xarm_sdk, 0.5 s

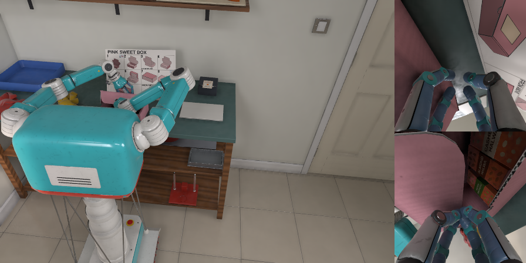R 437 -11 118, 76 46 -46, -64 64 -42, 0, tips 0 -3 122, 7 0 124, 0 5 122, -6 0 124. L 606 -19 76, 12 -45 -88, 91 40 -8, 22, tips 0 15 123, 19 0 124, 0 -20 125, -16 0 123. Base. Camera -800 -475 983, 77 3 -63, 6 -100 3
right.set_servo_cartesian([437.4, -11.2, 117.8, -137.4, 51.7, -99.3])
right.set_gripper_position(0)
right.move_thumb(0.0, -3.4, 122.4)
right.move_index(6.6, 0.0, 124.4)
right.move_middle(0.0, 5.0, 122.3)
right.move_ring(-6.3, 0.0, 123.7)
left.set_servo_cartesian([605.8, -18.8, 75.6, -174.6, 27.4, 116.0])
left.set_gripper_position(147)
left.move_thumb(0.0, 15.5, 122.8)
left.move_index(19.4, 0.0, 124.1)
left.move_middle(0.0, -19.7, 124.6)
left.move_ring(-15.5, 0.0, 123.2)
base.move(0.0, 0.0, 0.0)

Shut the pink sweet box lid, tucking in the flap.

right.set_servo_cartesian([413.3, -9.1, 147.9, -140.3, 48.2, -106.4])
right.move_thumb(0.0, 22.0, 102.0)
right.move_index(-31.1, 0.0, 88.3)
right.move_middle(0.0, -28.1, 91.2)
right.move_ring(30.3, 0.0, 88.7)
left.set_servo_cartesian([604.2, -19.3, 69.6, -175.2, 27.1, 115.5])
left.set_gripper_position(186)
left.move_thumb(0.0, 15.9, 122.7)
left.move_index(15.4, 0.0, 123.4)
left.move_middle(0.0, -24.7, 126.1)
left.move_ring(-16.1, 0.0, 123.2)
base.move(-0.2, 0.0, 0.0)
